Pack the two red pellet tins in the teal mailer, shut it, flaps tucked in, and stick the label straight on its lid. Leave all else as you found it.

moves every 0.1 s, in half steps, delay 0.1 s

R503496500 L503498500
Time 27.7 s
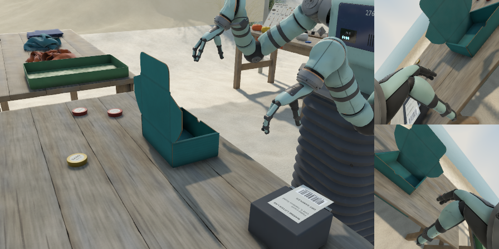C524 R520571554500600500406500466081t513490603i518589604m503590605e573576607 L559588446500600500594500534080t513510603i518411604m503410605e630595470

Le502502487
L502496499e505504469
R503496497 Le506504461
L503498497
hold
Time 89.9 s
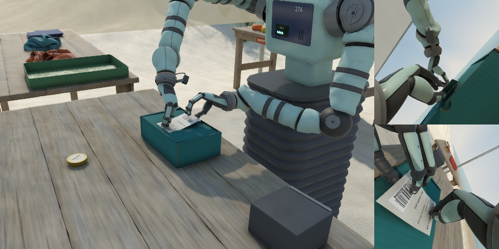C524 R483603482478597486528493404000t510537604i518539605m503543605e505511559 L502601494429558459552582524014t513474604i518447605m503447605e607598474

Rt503511496i499496498m500496498 L511496506t499505500
Rt503509497m500497499 L520494514
Ri500497499 L534494521t499501501
Ri500497499 L544496526t500497501
L546502529t500495500
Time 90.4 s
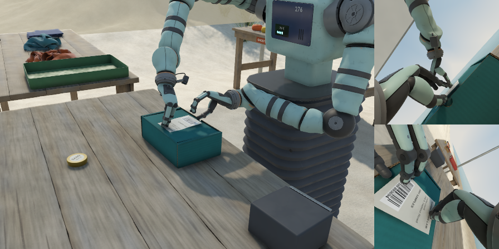C524 R483603482478597486528493404000t510537604i517539605m503543606e505512559 L508600497429558459552582524021t512480604i518447605m503446605e610600475

Rt504508498i500497499 L543510529501498502500t500496500
L529532518503496503500
Rt503507498i500498499 L511554506505494503500
R514504509t503505498i500499499m500498499 L497548497504494502500
R527504516t503504499 L492528494501496502500
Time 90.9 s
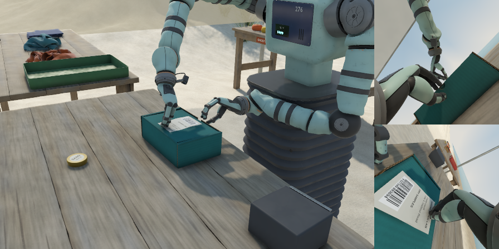C524 R483603482478596486528493404000t510537604i518540605m503543605e505512559 L515608502430557458550582528016t513476604i518447605m503446605e617602480

R535504522 L495512497
R541504525t504506499i500499500m501498499
R542504527t504505499
R542506527t503504499i500501500
R542508527502498499500t503505498i500499499
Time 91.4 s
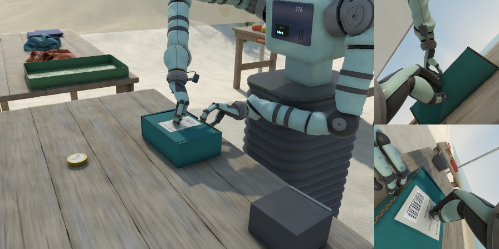C524 R493603488477596486528493404000t510536605i518540605m504543606e500512567 L514612501430557457549582529016t513476604i518447605m503446605e616602481

R542506527
R541506525
R537504524t504506499i500499500
R527504519t504507498
R519504513t504506499 Lm500500501
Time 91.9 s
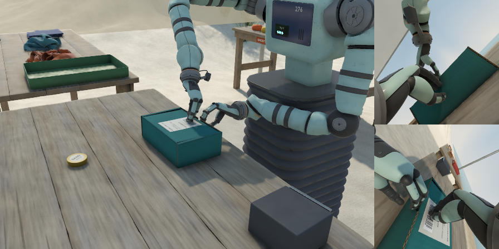C524 R503604494477596486528493404000t510536604i518539604m504543606e496516577 L514612501430557457549582529016t513476604i518447605m503446605e616602480

Rt503504499i499500500
Ri500499500
Rt503505499
R503504503t503506498i500498499 Lm501501500
hold
Rt503507498i499497499m500497499
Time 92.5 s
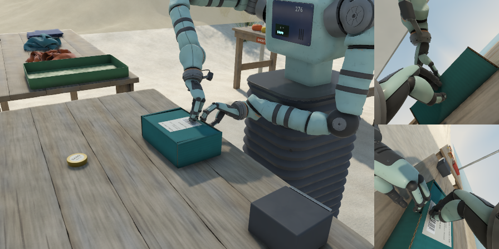C524 R504604495478597486528493404000t510536605i518540605m504543606e495517579 L514612501430557457549582529016t513476604i518447605m503446606e616602480

Rt503510496i499495498m500496498 L500498500
Rt503509497i499496498 L497498500
Rt503507498i500498499m500497499 Lm500499499
Rt504509497i500496498m500496498
L500500500m499498500
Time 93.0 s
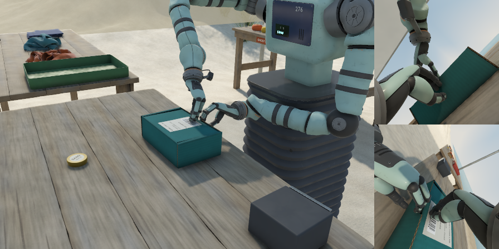C524 R504604495478597486528493404000t510537604i517540605m503543606e495517579 L514612501430557457549582529015t513476604i518447605m504448604e616602481

Rt503507498i500497499m501497498 Lm499497501
Rt503502499i500499500m501499499
R503496503t502502499i501500500m500499499 L505496503m499497501
R503484503t502502499 L515494508
R499462508t502502499i500501500 L528488505502500499500t500501500i500498500m500497500e518500493
R496442517t502498500i500503501m500501500 L540482494m501499500e530498482
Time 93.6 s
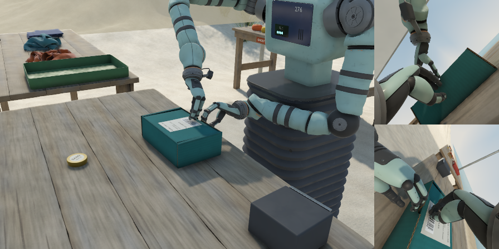C524 R504602495478597487528493404000t511537604i519541605m503543605e496515579 L516611502430557457549582529017t513476604i518447605m503445605e617602481

R489436536t501494500i500506501m500504500 L546476473503500497500t500505500i500495500m501496500
R477444562t501488500i501514501m500511500 L545468445503500495500t500504500
R468450579t501494500i500505500m500505500 L545464429503500495500t500506500i500494500m500495500
R464452584t501492500i499508499m501507500 L545464424503500495500t500505500i500495500m500495500
R464454584t501497500i499502499m501502500 L544464422503500495500t500505500i500495500m500496500
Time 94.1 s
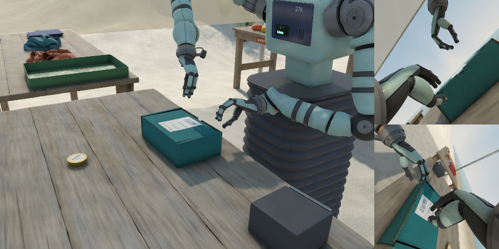C524 R499588508478596486528493404010t512528604i519551606m503551605e497499591 L527605491432561460553579531026t512480604i518441605m504441605e629600471

R466456580t501492501i499507500m500508500 L545464424503498495500t500506500i500494500m500494500
R473464566t500496500i499504500m500504500 L545466427502498493500m500496500
R483474544t500492500i500508500m500508500 L540468430502498493500t500506500i500494500m500494500
R491486526t500489500i500511500m500511500 L531472444503498495500i500497500
R496494511t500487500i500513500m500513500 L521482463t500504500i500496500m500496500
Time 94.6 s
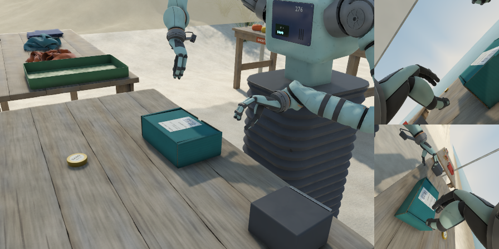C524 R491578527478596486528493404028t513519604i518560605m504559605e503485604 L539596469437567462558574534044t512489604i518432605m504432605e642588452

L513490481
L505494493
hold
L501496502500500500500
hold
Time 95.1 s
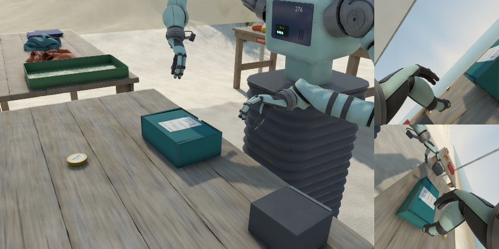C524 R490578527478597487528493404050t513508604i518571605m503571605e504483604 L541594465437568462558573535049t512491604i518429605m504430605e645583447

L501498502
hold
hold
hold
hold
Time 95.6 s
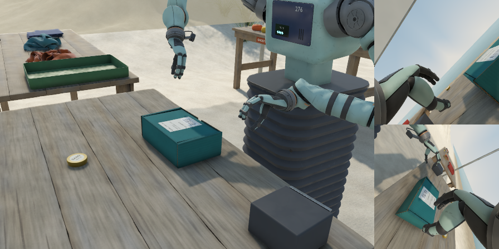C524 R490578527478597487528493404050t513508604i518571605m503571605e504483604 L541594465437568462559573535049t512491604i518429605m504429605e645583447

hold
hold
hold
hold
hold
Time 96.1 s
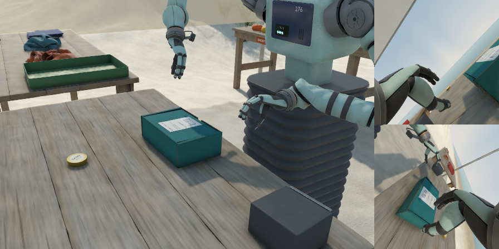C524 R490578528478597487528493404050t513508604i518571605m503571605e503483604 L541594465437568462559573535049t512491604i518429605m504429605e645583447

done
